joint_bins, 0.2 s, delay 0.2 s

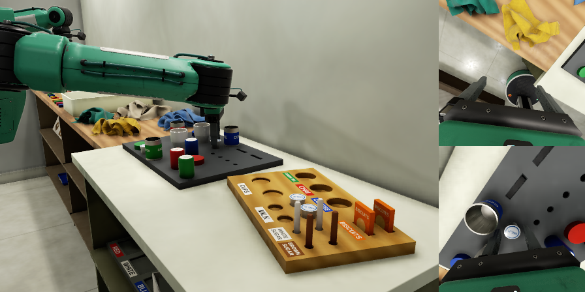R joints 77 42 -82 82 -100 88 -80, 675 -279 49, 0 0 -100, -86 -51 0, 49. L joints 105 58 -92 113 102 -97 56, 517 288 241, 0 0 -100, 0 -100 0, 110. Torso joints 584. Base. Camera -272 -1045 378, 75 60 -28, 62 -79 -2

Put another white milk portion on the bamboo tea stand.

128 128 128 128 128 128 128 112 128 128 128 128 128 128 128 255 128 128 128 128
